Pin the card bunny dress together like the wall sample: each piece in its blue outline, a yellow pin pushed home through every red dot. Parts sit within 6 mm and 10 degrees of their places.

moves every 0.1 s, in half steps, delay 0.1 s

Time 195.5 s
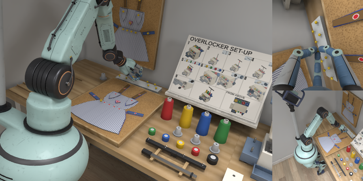C530 R514652560567563540430571505005t500491646i510506646m490505646e460536494

R506516512494484468500
R506516512494486468500
R506516512493488470500
R506518512492488468500
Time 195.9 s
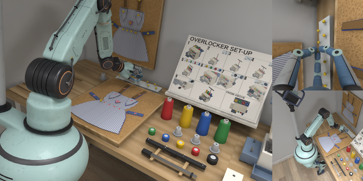C530 R516655563575549545448585494005t500491646i510506646m490505646e460544501

R504520511492488468500
R504518511492490468500
R505514509494492472500t500507497i490495495m511494494
R505512506495494481500
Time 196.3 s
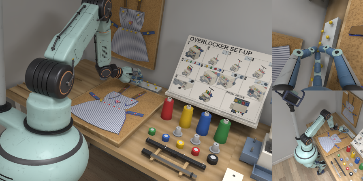C530 R517658565581534548469594485005t500491646i510506646m490505646e461555508

R502506504497498490500
hold
hold
hold
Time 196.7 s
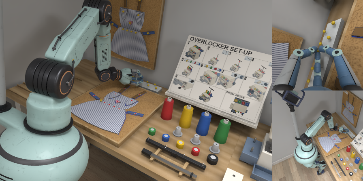C530 R517659566582531549474595484005t500491646i510506646m490505646e461557509

R501504498
R502510497
R503512500
R503510500502500501500
R501506498
